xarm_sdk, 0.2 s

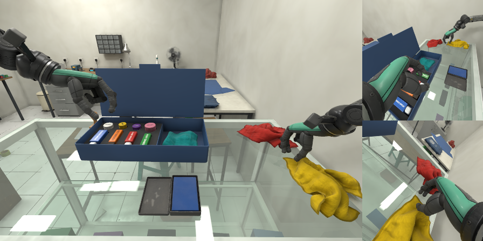R 545 -356 33, 0 0 -100, 98 18 0, 27, tips 15 26 124, 24 68 126, 6 68 126, -10 40 66, -21 39 60. L 523 205 190, -27 -44 -86, -69 71 -14, 28, tips 15 -25 124, 24 -68 125, 6 -68 125, -10 -40 66, -22 -40 59. Base. Head 0 23. Camera 129 0 368, 89 0 -46, 0 -100 0
right.set_servo_cartesian([544.6, -355.6, 33.0, 180.0, -0.2, 100.5])
right.set_gripper_position(235)
right.move_thumb(14.7, 26.4, 124.3)
right.move_index(23.6, 68.0, 125.6)
right.move_middle(6.3, 67.9, 125.6)
right.move_ring(-10.0, 40.1, 66.0)
right.move_little(-21.5, 38.9, 59.5)
left.set_servo_cartesian([523.4, 205.4, 190.3, -170.7, -29.7, -140.2])
left.set_gripper_position(249)
left.move_thumb(14.9, -25.1, 124.5)
left.move_index(23.5, -68.0, 125.4)
left.move_middle(6.3, -68.4, 125.1)
left.move_ring(-9.8, -40.2, 65.9)
left.move_little(-21.8, -39.5, 59.3)
base.move(0.0, 0.0, 0.0)
head.move(-0.1, 23.0)

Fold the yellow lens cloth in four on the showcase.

right.set_servo_cartesian([543.3, -355.1, 28.4, 180.0, -0.2, 100.5])
right.set_gripper_position(238)
right.move_thumb(14.7, 26.0, 124.3)
right.move_index(23.6, 68.2, 125.6)
right.move_middle(6.3, 68.0, 125.6)
right.move_ring(-9.9, 40.3, 65.7)
right.move_little(-21.2, 39.1, 59.3)
left.set_servo_cartesian([523.6, 205.2, 190.2, -170.7, -29.8, -140.2])
left.move_thumb(14.8, -24.8, 124.5)
left.move_index(23.5, -68.1, 125.4)
left.move_middle(6.3, -68.5, 125.1)
left.move_ring(-9.8, -40.3, 65.5)
left.move_little(-21.4, -39.8, 58.5)
base.move(0.0, -0.2, 0.0)
